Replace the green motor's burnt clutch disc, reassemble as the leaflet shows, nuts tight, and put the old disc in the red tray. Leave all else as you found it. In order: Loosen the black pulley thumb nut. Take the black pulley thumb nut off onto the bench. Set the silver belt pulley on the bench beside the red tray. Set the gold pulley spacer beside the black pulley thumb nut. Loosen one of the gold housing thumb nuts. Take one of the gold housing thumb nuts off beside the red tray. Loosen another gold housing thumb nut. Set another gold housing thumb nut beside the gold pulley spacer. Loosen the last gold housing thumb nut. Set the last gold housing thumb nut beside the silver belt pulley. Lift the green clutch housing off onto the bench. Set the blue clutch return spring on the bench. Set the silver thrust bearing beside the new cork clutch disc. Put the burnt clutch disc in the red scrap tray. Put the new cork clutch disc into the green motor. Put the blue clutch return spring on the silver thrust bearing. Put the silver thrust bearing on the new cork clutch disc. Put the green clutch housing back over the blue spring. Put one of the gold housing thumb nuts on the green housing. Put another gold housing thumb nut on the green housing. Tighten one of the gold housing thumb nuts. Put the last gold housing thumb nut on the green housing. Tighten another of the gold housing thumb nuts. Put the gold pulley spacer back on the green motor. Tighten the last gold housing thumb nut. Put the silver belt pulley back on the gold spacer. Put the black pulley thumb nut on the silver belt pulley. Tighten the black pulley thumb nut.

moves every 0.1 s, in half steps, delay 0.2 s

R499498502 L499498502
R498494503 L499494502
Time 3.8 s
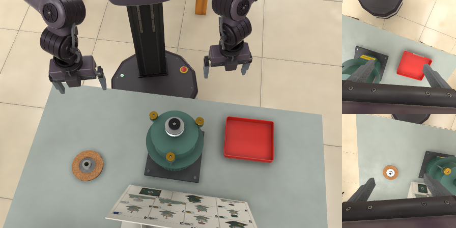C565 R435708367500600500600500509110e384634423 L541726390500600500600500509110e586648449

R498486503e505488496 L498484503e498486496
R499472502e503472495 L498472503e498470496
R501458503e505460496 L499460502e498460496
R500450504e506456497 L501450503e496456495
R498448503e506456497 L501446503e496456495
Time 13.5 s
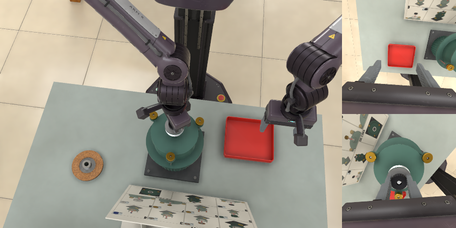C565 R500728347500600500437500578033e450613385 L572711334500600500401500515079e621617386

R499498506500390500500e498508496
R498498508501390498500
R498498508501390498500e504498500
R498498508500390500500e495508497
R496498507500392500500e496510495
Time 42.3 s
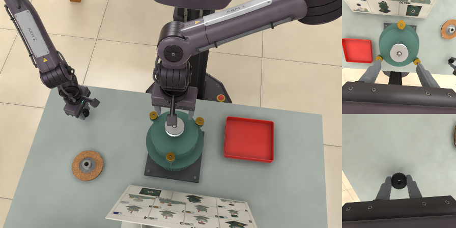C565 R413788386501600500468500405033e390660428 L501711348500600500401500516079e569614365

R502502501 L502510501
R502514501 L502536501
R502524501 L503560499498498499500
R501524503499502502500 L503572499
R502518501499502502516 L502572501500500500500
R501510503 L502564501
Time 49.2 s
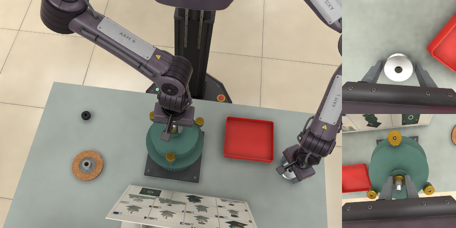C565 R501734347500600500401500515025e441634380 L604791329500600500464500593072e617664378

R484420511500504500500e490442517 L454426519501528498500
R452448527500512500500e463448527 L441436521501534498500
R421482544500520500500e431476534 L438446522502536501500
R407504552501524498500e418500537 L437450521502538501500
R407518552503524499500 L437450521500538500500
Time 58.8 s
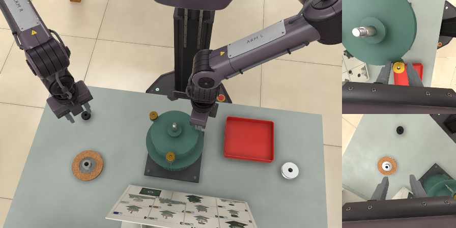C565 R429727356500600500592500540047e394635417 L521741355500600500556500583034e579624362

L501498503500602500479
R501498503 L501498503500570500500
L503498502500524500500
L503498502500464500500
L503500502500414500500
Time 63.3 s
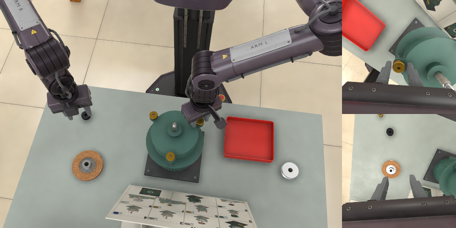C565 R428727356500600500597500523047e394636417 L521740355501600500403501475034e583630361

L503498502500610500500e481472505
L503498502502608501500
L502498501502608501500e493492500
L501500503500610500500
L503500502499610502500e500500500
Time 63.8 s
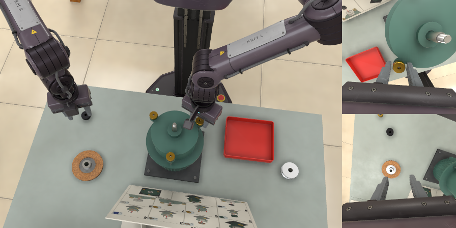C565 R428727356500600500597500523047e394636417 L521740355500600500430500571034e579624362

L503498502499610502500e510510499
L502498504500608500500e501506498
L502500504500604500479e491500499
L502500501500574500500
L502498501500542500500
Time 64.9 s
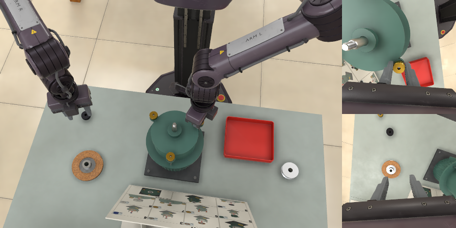C565 R428727356500600500597500523047e394636417 L521740355500600500553500585026e578623362

L503498502500454500500
L503498502500408500500
L503498502500392500500
L503498502500390500500
L502498504500390500500
L502498504500390500500
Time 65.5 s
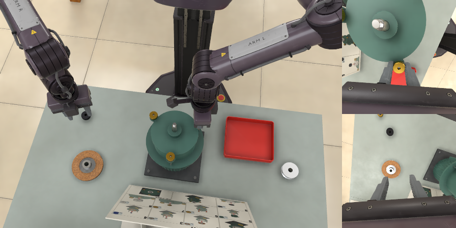C565 R428727356500600500597500523047e394636417 L521740355500600500479500598026e582629361

L502498504500390500500e511526497
L502498504500392500500
L502498504500392500500
L502498504500390500500
L502498504500390500500e503522499
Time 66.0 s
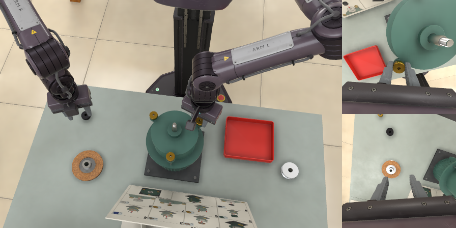C565 R428727356500600500597500523047e394636417 L521740355500600500405500531026e586637360

L502498504500392500500
L502498504500390500500
L502498504500390500500
Re505500491 L502498504500390500500e500514500
Re505500491 L502498504500392500500e494494499
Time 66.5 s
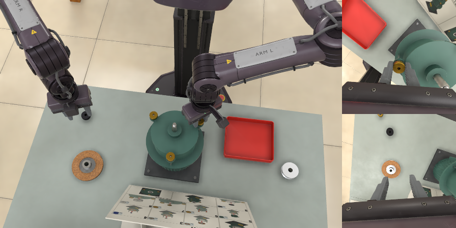C565 R428727356500600500597500523047e394636417 L521740355500600500433500425025e589644361

L502498504500392500500
Re505500491 L502498504500390500500e496502500
L502498504500390500500e496498500
L502498504500390500500
Re501502494 L502498504500390500500e494498499
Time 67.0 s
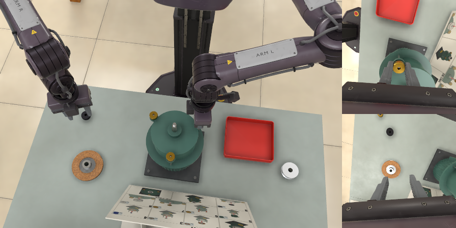C565 R428727356500600500597500523047e394636417 L521740355500600500521500402025e589644361

L502498504500396500515
Re504500493 L502498504500426500508e496502500
L503498502500466500500
L503498502500528500500
L503498502500584500500
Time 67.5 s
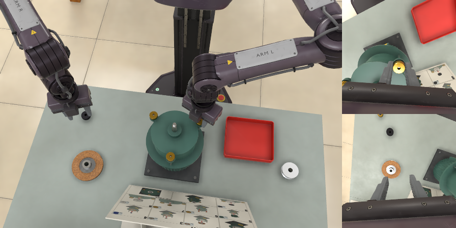C565 R428727356500600500597500523047e394636417 L521740355500600500581500441028e589644361

L502498501500606500500e485478498
L501500503500610500500
L500500500500610500500e485476498
L502500501500610500500
L502498501500610500500e484474500
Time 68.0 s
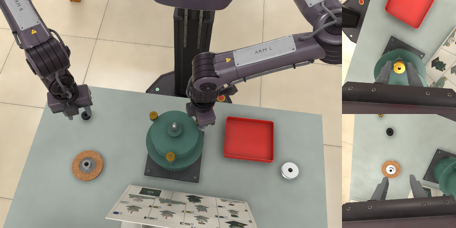C565 R428727356500600500597500523047e394636417 L521740355500600500504500400034e587639360

L502498504500610500500
L503498502499608502500
L503498502499608502500e485472503
L502498501500610500500
L501498503500610500500
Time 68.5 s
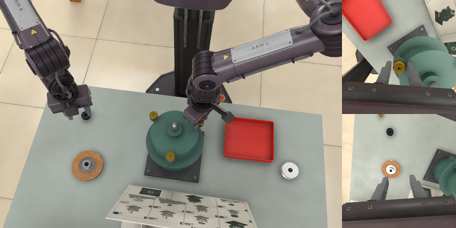C565 R429727356500600500597500523047e394636417 L521740355500600500410500456034e584631361

L501500503500608500500
L503498502500608500500e481468505
L503498502500610500500
L502498501499610502500e492490502
L502500504500610500500e506512497
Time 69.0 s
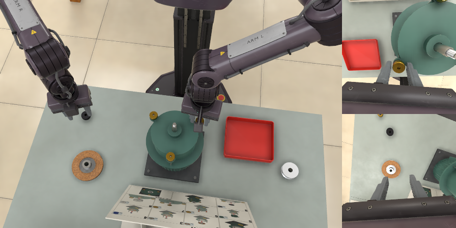C565 R428727356500600500597500523047e394636417 L521740355500600500411500546034e578623362

L503500502500608500500
L504500500500608500500e498500499
L502498501500610500500e498502499
L501498503500610500500e501508498
L502498504500610500500
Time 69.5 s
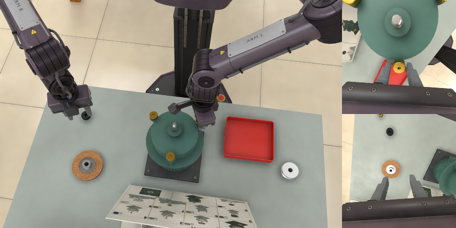C565 R429727356500600500597500523047e394636417 L521740355500600500496500600034e579624362

L503500502500610500500e498502499
L502498501500610500500
L502498501500608500500
L503498502500602500479
L503500502500570500500
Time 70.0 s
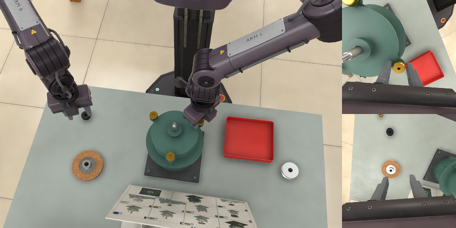C565 R429727356500600500597500523047e394636417 L521740355500600500584500554034e577622362

L502500501500524500500
L502498501500464500500
L503498502500414500500
L503498502500394500500
L503498502500390500500
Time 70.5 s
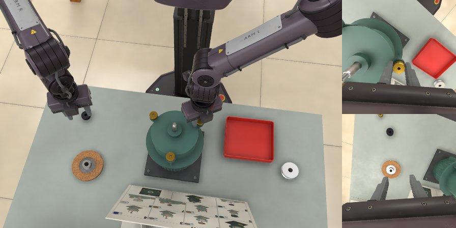C565 R428727356500600500597500523047e394636417 L521740355500600500584500554026e577622362

L503498502500390500500
L503498502500390500500
L503498502500390500500
L503498502500390500500
L503498502500390500500e508520498
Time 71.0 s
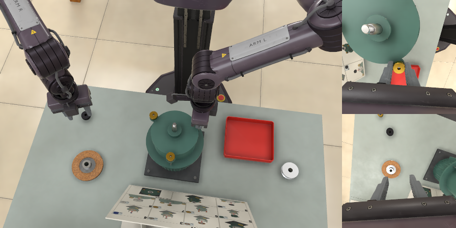C565 R428727356500600500597500523047e394636417 L520740355500600500495500600026e583631361

L502498504500392500500
L502498504500392500500
L502498504500390500500
L502498504500390500500
L502498504500390500500
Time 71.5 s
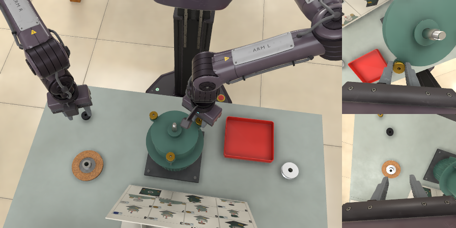C565 R428727356500600500597500523047e394636417 L521740355500600500407500535026e587638360

L502498504500390500500e507520500
L502498504500390500500
L502498504500392500500
Re504498493 L502498504500392500500e496502500
Re504500493 L502498504500390500500e494494499
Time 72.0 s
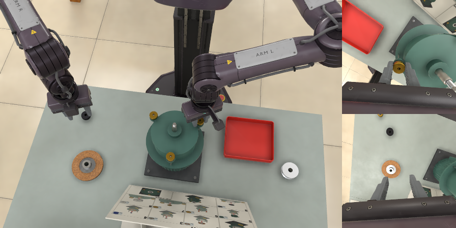C565 R428727356500600500597500523047e394636417 L521740355500600500422500437026e589645361

Re504500493 L502498504500390500500e494496499
L502498504500390500500e496498500
L502498504500390500500
L501498503500390500500e496500500
L501498503500390500500e494496499
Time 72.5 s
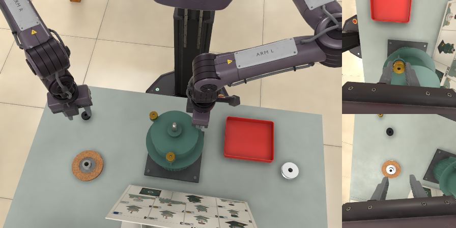C565 R428727356500600500597500523047e394636417 L521740355500600500516500401026e589644361

L501498503500392500500e498504499
Re505498491 L501498503500398500514e496496500
L502498501500430500508
L502498501500468500500
L502498501500490500500
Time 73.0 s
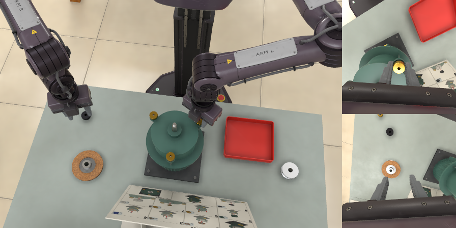C565 R429727356500600500597500523047e394635417 L521740355500600500582500443026e589643361

L502498501500498500500
hold
hold
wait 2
L502500504500546500500
L502500504500594500500e489476498
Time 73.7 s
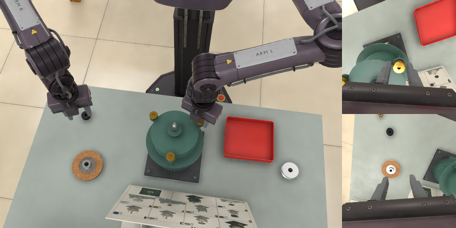C565 R428727356500600500597500523047e394635417 L521740355500600500585500447034e589644360

L503498502500608500500
L502496501500608500500
L502498501500610500500e484476500
L501500503500610500500
L502498504500610500500
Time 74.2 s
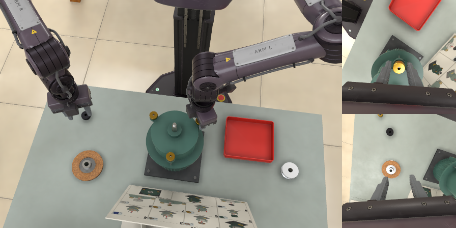C565 R428727356500600500597500523047e394635417 L521740355500600500515500401034e586637360

L503498502500610500500e486474501
L503498502500608500500
L502498501499608502500
L502500501500610500500e485474503
L503500502500610500500
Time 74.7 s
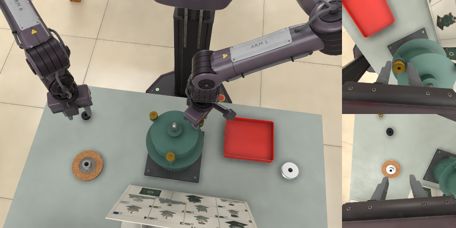C565 R428727356500600500597500523047e394635417 L521740355500600500422500438034e583630361

L502498501500608500500e481468505
L502498504500610500500
L502498504500610500500e495490501
L503500502500608500500e504510498
L503500499500608500500e501506498
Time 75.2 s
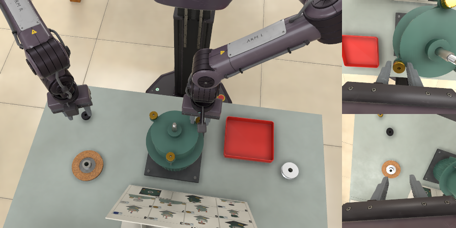C565 R428727356500600500597500523047e394635417 L521740355501600500407501537034e579623362

L503500502500610500500e498502499
L501498503500610500500e496498500
L501498503500610500500e498500499
L503498502500610500500e500498500
L503500502500608500500e501506498
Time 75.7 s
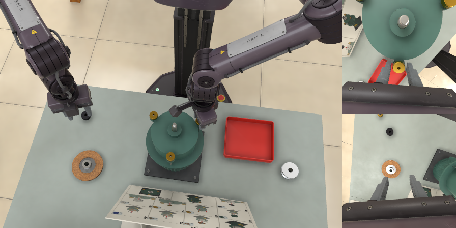C565 R429727356500600500597500523047e394635417 L521740355500600500486500599034e579624362

L502500501500608500500
L502498501500610500500e498504499
L501498503500610500500
L503500502500602500479
L503498502500568500500
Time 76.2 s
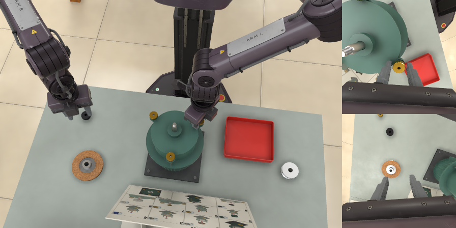C565 R428727356500600500597500523047e394635417 L520740355500600500579500562034e578623362

hold
L502498501500464500500
L503498502500414500500
L503498502500394500500
L503498502500390500500
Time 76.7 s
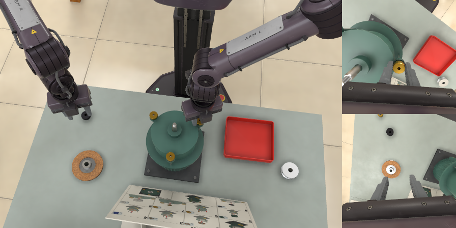C565 R428727356500600500597500523047e394635417 L521740355500600500589500546026e579624362

L503498502500390500500
L503498502500390500500
L503498502500390500500
L503498502500390500500e506524497
L503498502500392500500
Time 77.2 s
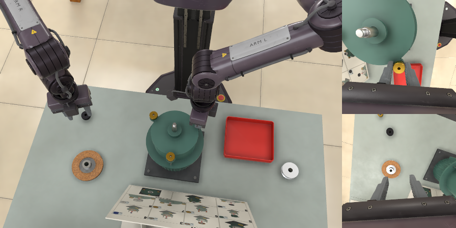C565 R428727356500600500597500523047e394635417 L520740355500600500505500600026e584632361

L503498502500392500500
L502498504500390500500
L502498504500390500500
L502498504500390500500e503522499
L502498504500390500500
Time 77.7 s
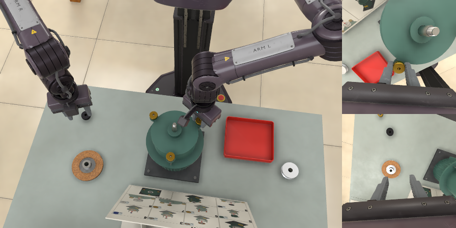C565 R428727356500600500597500523047e394635417 L520740355500600500416500554026e587639360

L502498504500392500500
L502498504500392500500
Re504498493 L502498504500390500500e497500498
L502498504500390500500
Re504500493 L502498504500390500500e497502498
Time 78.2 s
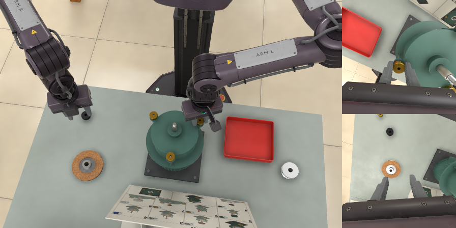C565 R429727356500600500597500523047e394635417 L521740355500600500416500445026e589644361

L502498504500390500500e496494500
L502498504500392500500
Re504502493 L501496503500392500500e494494499
L501496503500390500500
L501494503500390500500e498494499
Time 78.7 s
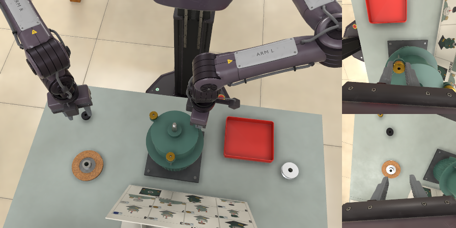C565 R428727356500600500597500523047e394636417 L521740355500600500495500400026e589643361

L502496501500390500500e498492499
L502496501500398500500
L503498502500436500500
L503498502
hold
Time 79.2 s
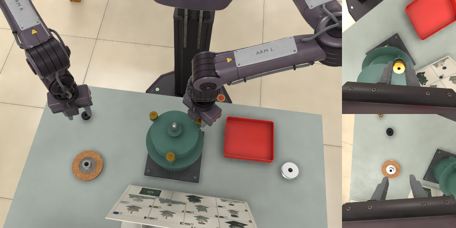C565 R428727356500600500597500523047e394636417 L521739355500600500580500440026e589644361

hold
R538500506 L508472498500504500500e503472502
R576500510e526488460 L518450490500510500500e510444506
R598500511e538480448 L539464477500520500500e526454511
R610502511e543488442 L556492468500530500500e536482514
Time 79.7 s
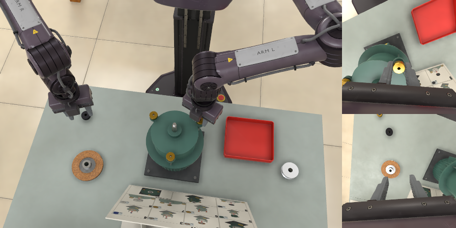C565 R434728356501600500597499523047e396634413 L521735354500600500581500441026e591638361

R613504513e548498438 L557518466500534500500e531500514
R611504512e554500439 L550536467500534500500
R607502512500500500500 L543548470500534500500
R604504512 L541552473498534499500e519530504
R600514512 L542554476498534499500e512532503
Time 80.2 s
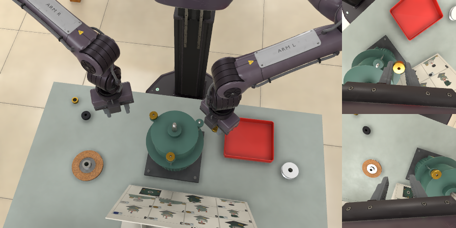C565 R463729359500600500597500523047e409632397 L535738345500600501561500420026e599637364

R586528511 L542554476499534502500e508524502
R552546507 L540554475499534502500e506518501
R516558505498500499466 L540554475498534499500e501518498
R498542503 L539554474498534499500e495520497
R495514501 L537552473500534500500e493522496
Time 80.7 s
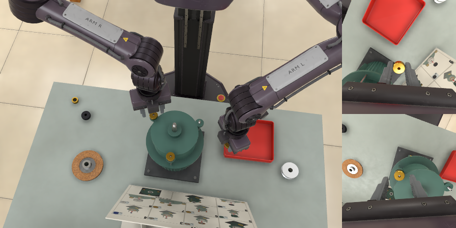C565 R485737360499600500597501523047e423639387 L546754337500600500531500405026e602644365

L538552476500534500500e499536502
R501498503500492500500 L540552475498534499500e501540503
R501498503500454500500 L541554473497534501500e496542500
R501498503500412500500 L541554473499534502500e493540500
R501498503502394501500 L540552475500534500500e487540499
